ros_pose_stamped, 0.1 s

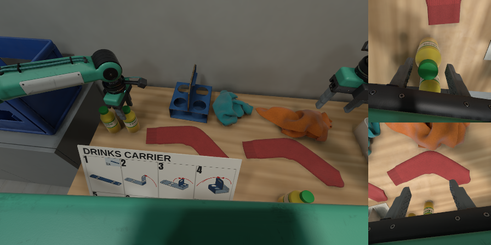R 478 -434 265, 0 0 -100, -16 -99 0, 70. L 540 238 136, 0 0 -100, -99 16 0, 58. Base. Camera 126 1 682, 56 2 -83, 3 -100 0
right_pose: {position: {x: 0.4779, y: -0.4343, z: 0.2649}, orientation: {x: 0.997, y: -0.081, z: 0.002, w: 0.001}}
right_gripper: {position: 0.0695}
left_pose: {position: {x: 0.5404, y: 0.2383, z: 0.1362}, orientation: {x: -0.649, y: 0.761, z: 0.001, w: 0.001}}
left_gripper: {position: 0.0584}
base: {forward: 0.0000, left: 0.0000, turn_left: 0.000}

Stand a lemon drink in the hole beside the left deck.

left_pose: {position: {x: 0.5419, y: 0.2388, z: 0.1355}, orientation: {x: -0.649, y: 0.760, z: 0.000, w: 0.001}}
